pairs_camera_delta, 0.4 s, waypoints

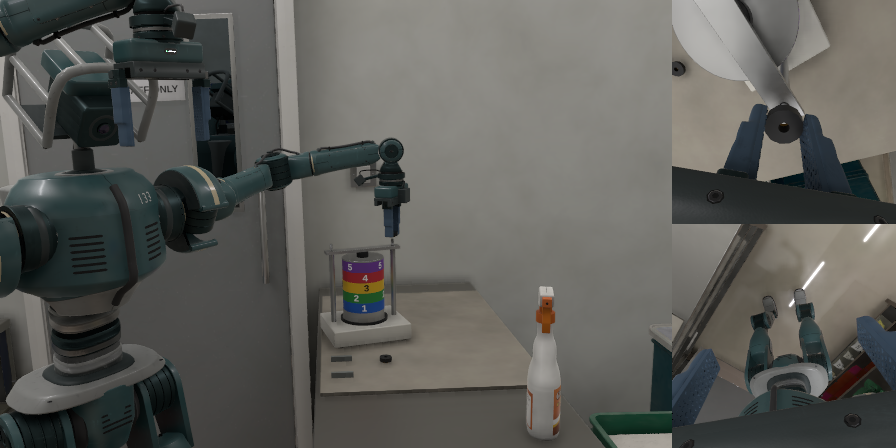R -228 -120 859, 4 98 18, -64 16 -75, 110. L 145 19 1646, 3 98 18, 49 -17 85, 28. Base. Camera 601, -3 -98 -18

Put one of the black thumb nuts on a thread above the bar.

R: position x=+0 y=+1 z=+0 | L: position x=+0 y=+8 z=+1 grip=-5
